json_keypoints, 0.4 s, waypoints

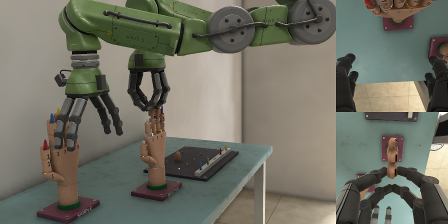R 412 245 1047, 0 0 -100, -99 -15 0, 12, tips 18 -13 146, 18 15 146, -18 4 145, -18 -5 145. L 424 449 1007, 0 0 -100, 0 -100 0, 126, tips 18 74 147, 18 -74 147, -18 -74 147, -18 74 147. Base. Camera -144 1014 1185, 53 -83 -16, -84 -54 -3
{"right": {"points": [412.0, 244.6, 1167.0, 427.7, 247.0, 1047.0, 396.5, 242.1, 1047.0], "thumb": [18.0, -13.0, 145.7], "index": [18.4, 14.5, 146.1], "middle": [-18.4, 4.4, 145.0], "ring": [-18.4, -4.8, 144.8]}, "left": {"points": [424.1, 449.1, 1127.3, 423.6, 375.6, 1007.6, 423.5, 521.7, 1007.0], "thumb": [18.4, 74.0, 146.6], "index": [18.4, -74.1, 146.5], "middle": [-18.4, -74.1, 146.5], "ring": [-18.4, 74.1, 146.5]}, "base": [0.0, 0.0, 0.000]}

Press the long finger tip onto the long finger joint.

{"right": {"points": [411.2, 242.0, 1150.7, 421.1, 243.5, 1030.7, 401.4, 240.5, 1030.7], "thumb": [18.1, 14.9, 129.4], "index": [18.4, -26.6, 120.1], "middle": [-18.4, -31.1, 118.3], "ring": [-18.4, 30.4, 119.2]}, "left": {"points": [423.5, 449.0, 1127.5, 423.1, 375.4, 1007.8, 423.1, 521.5, 1007.2]}, "base": [-0.1, 0.1, 0.000]}
